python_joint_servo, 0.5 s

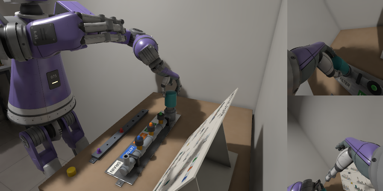R joints 37 57 -9 127 -88 35 -125, 416 -106 1315, 4 97 -24, 95 4 30, 96, tips 15 -12 123, 21 106 124, 4 106 125, -13 107 122. L joints 69 64 -74 119 37 -97 108, 420 325 997, 0 0 -100, -57 -82 0, 50, tips 15 -13 124, 24 -77 125, 7 -77 126, -10 -43 56. Torso joints 529. Base. Camera 712 -427 1356, -46 78 -42, 87 49 -4
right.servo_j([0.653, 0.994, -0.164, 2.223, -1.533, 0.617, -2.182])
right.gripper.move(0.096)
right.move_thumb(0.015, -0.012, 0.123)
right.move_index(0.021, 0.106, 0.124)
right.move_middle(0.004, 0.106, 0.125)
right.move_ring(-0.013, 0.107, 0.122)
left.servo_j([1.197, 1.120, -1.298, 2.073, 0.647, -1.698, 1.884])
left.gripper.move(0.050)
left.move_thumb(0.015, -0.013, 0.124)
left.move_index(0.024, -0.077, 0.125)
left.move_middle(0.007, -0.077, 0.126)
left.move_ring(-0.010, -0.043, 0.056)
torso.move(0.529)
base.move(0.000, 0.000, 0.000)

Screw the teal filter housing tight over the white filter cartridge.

left.servo_j([1.186, 1.121, -1.302, 2.067, 0.639, -1.677, 1.878])
left.gripper.move(0.035)
left.move_thumb(0.016, -0.025, 0.123)
left.move_index(0.023, -0.072, 0.124)
left.move_middle(0.007, -0.071, 0.124)
